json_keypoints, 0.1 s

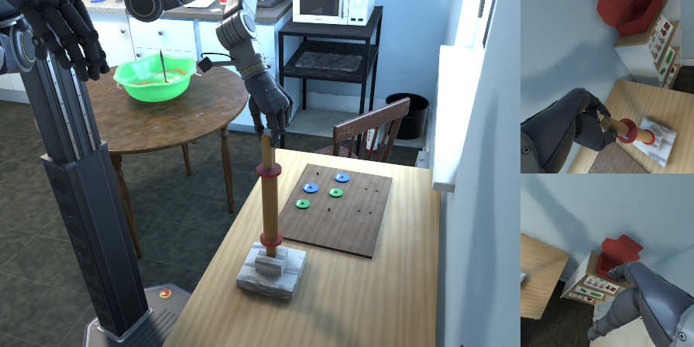R 486 -340 719, 0 0 -100, 100 0 0, 96, tips 15 -12 123, 21 106 124, 4 106 125, -13 107 122, -28 104 102. L 548 45 419, 0 1 -100, -94 34 1, 11, tips 16 -28 124, 16 -65 125, 6 -44 72, -10 -40 63, -21 -39 58. Base. Camera 1034 -708 933, -46 69 -56, 84 54 -4
{"right": {"points": [486.5, -340.0, 838.5, 428.2, -339.8, 718.7, 544.2, -339.8, 718.4], "thumb": [14.9, -12.0, 123.1], "index": [21.1, 105.6, 124.2], "middle": [3.9, 106.3, 125.3], "ring": [-12.5, 106.7, 121.6], "little": [-28.2, 104.4, 102.2]}, "left": {"points": [548.5, 43.7, 538.6, 533.4, 50.1, 418.7, 562.5, 39.7, 418.5], "thumb": [15.5, -28.5, 124.0], "index": [15.7, -65.3, 125.0], "middle": [5.9, -43.6, 71.6], "ring": [-9.8, -40.1, 63.4], "little": [-20.9, -38.9, 57.6]}, "base": [0.0, 0.0, 0.000]}

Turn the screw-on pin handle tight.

{"right": {"points": [486.5, -340.7, 838.5, 428.2, -340.5, 718.7, 544.2, -340.4, 718.4]}, "left": {"points": [549.5, 44.7, 539.0, 540.8, 50.7, 419.0, 556.8, 38.6, 419.0], "thumb": [16.6, -42.5, 120.0], "index": [17.2, -52.9, 121.0], "middle": [5.9, -43.6, 69.5], "ring": [-9.8, -40.1, 60.4], "little": [-19.9, -38.9, 54.6]}, "base": [-0.2, 0.1, 0.000]}
